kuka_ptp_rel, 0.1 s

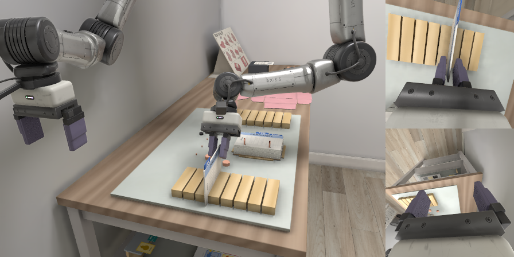R joints 35 15 -25 76 26 -103 20, 580 -222 1005, 0 0 -100, 0 -100 0, 94. L joints 4 15 -67 99 -24 -74 72, 310 12 862, 58 0 -82, -1 -100 0, 18. Torso joints 641. Base. Camera 949 199 1224, -85 -34 -40, -34 94 -6

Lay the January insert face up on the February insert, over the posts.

L: GRIP(1.2)
